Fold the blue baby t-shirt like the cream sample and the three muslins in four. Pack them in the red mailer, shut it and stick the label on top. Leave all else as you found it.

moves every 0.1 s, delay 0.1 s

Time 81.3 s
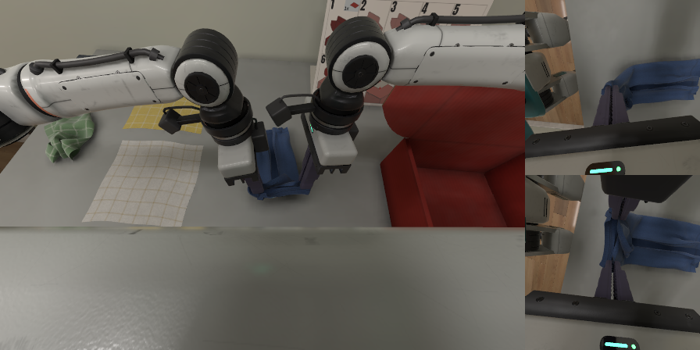C562 R522603300496599488491511599005e599532295 L497603297519598491491511599002e410548299 E500562

R499492509 L499491508
R500497503
L500500500
hold
hold
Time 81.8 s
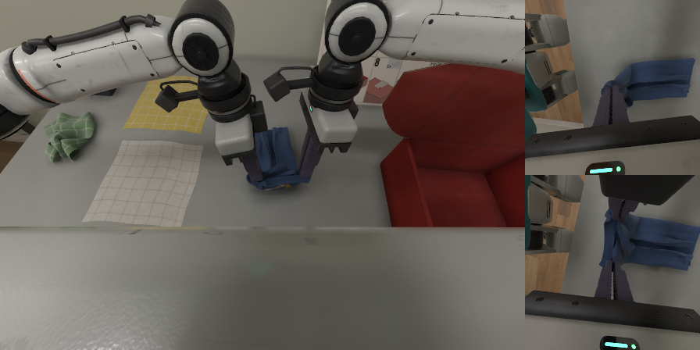C562 R522599304496599486491514599005e598531296 L496599301519598489491513599002e410546300 E500562

hold
hold
R499499507499499499500 L499499508498500500500
R498498515498499497500 L498498515497500499500
R497499519497500497500 L498498519497500499500
R498499519497500497500 L497499519497500499500
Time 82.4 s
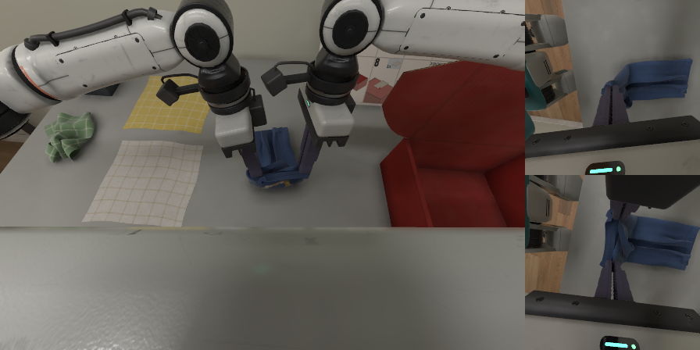C562 R521598307498599484490516598005e595531297 L496598304519597486491516598002e410546300 E500562

R499500519497499498500 L498499519497500499500
R498500519498499498500 L498501520498499499500
R497503521499500498500 L498503521498499499500
R498506522499500499500e487500505 L497506522e504498502
R498512523e487502505 L497511523499500500500
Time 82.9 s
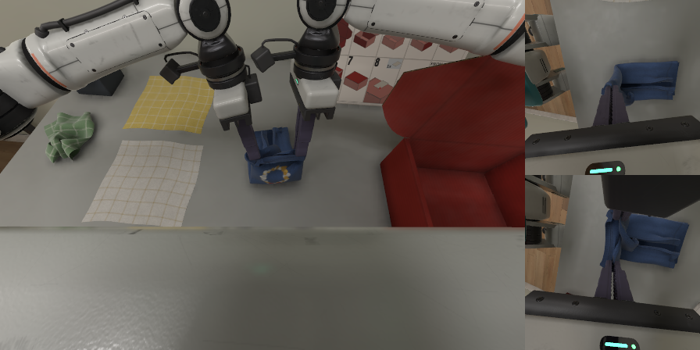C562 R520599318502598479490521597005e587531301 L495598315521596481491521597002e412546300 E500562

R498515524500500500500 L498515524
R498518524499500500500 L498518524
R498519523 L497519523500500500500
R498518521 L498518521499500500500
R499517518500500500500 L498517519
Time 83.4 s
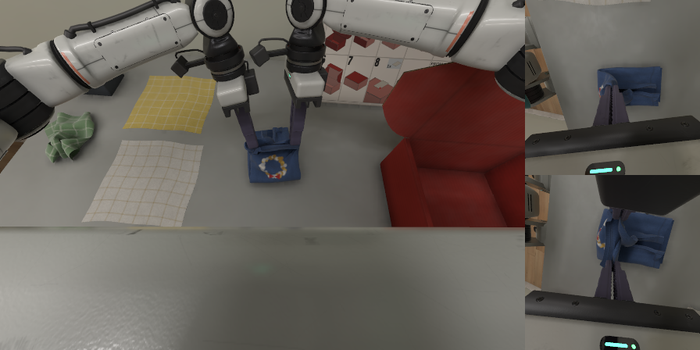C562 R519607330502597476490524597005e579535303 L494607328521595479491523597002e416548301 E500562

R499515517 L499515516
R498513515 L498513515
R498511514 L498511514
R499511513 L499511513
R499512512 L499511512
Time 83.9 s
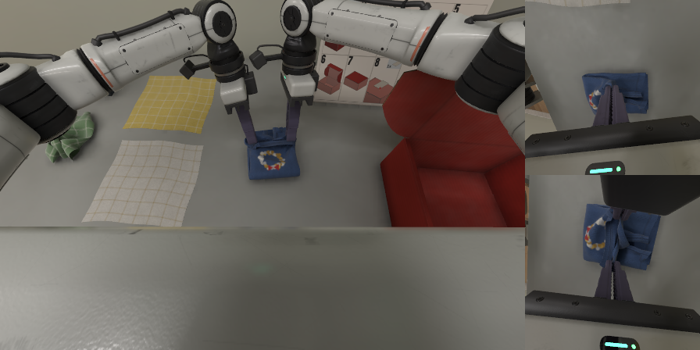C562 R518615339502597475490525596005e571539305 L493614337521595478491524597002e422550302 E500562

R499511511 L499511511
R499510510 L498511510
R499510509 L499510509
R499510508 L499509507
R500509506 L499508506
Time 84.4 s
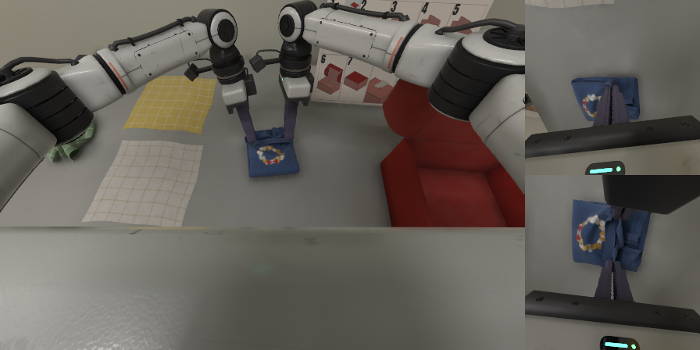C562 R517620345502597476490524596005e565543305 L492620343521595479491524597002e426552303 E500562

R500505503 L500505503
L500502501
R500500501
hold
hold
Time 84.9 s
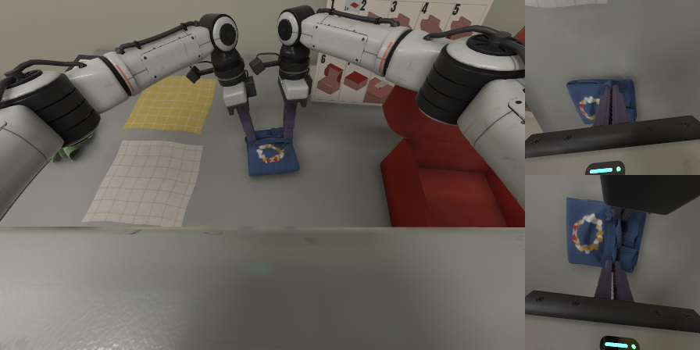C562 R517623347502597476490524597005e562544305 L492623344521595479491523597002e428553303 E500562

hold
R500500503503500500509 L500500503502500500514
R500501506506500500524 L500500506505500500527
R500501507507500500500 L499500507507500501500
R499500507507500501539e509495501 L499500507507500501540
R499500508507500501500e508494501 L499500508507500501535
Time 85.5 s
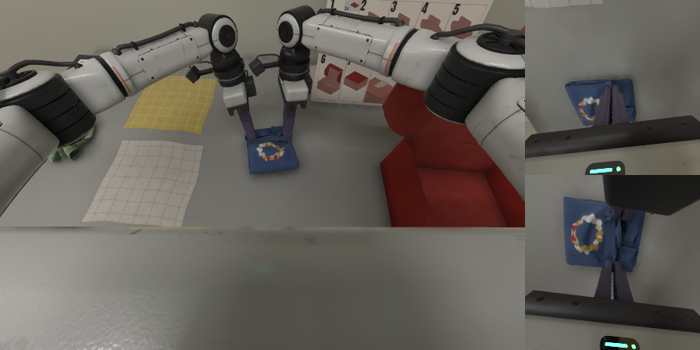C562 R517623349502599484490516598014e566542305 L492623346520597486491516598020e425553302 E500562

R499500509507500501500 L500500509507500501500
R499501510506500500500 L500501511507500500500
R499501512506500500500 L499501512506500500500e498496501
R498501514506500500500 L498502513506500501500
R499501515507500500500 L499501515506500501500
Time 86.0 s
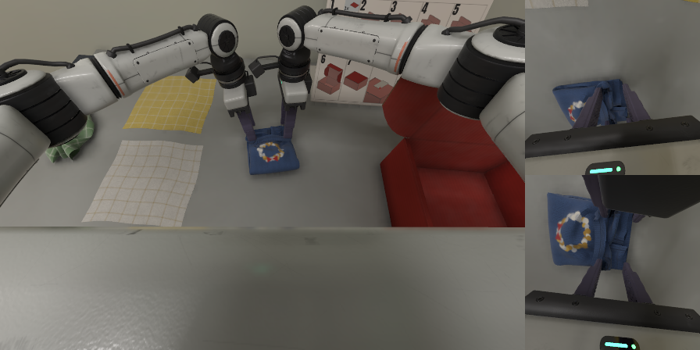C562 R516623354501600496490504599044e568541305 L491623352519598498491504599044e423551302 E500562

R499501514507500499500 L499501514506500501504
R499501513507500499505 L498501513507500500500
R498501510507500500500 L498501510507500500500
R499500507506500500500 L498501507506500501500
R500497504504500500500 L498497503504500501500
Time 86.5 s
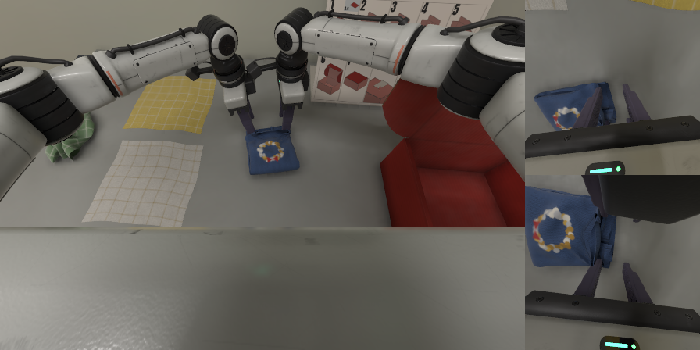C562 R516624361502600508490493599044e568541305 L491623358519598509490493599045e423551302 E500562

R500493501503500500497 L498493501503500501500
R500488499 L497488500
R500484499501500500500 L497485500501500501500
R500483499501500500500 L497484500
R501484499 L497485499501500501503
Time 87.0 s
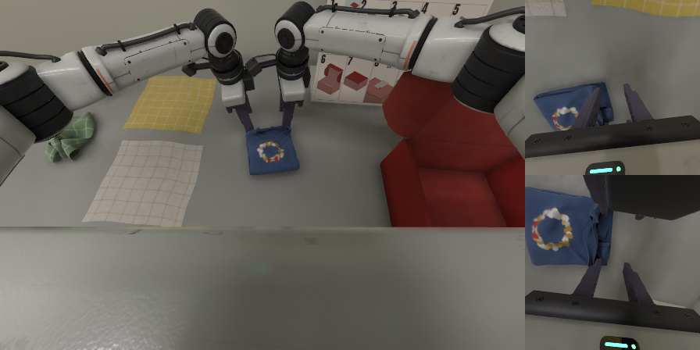C562 R516619361502599513490487599046e571538305 L489619359517598514491487599048e420549302 E500562

R501487497 L495486498500499501503
R501489494499500500503e504492500 L493487497499497501503
R503490491498500501500e508490499 L492488495499497501503
R504490487498500501505 L490489493498497501495
R506491482498500500500 L489488492498497501500
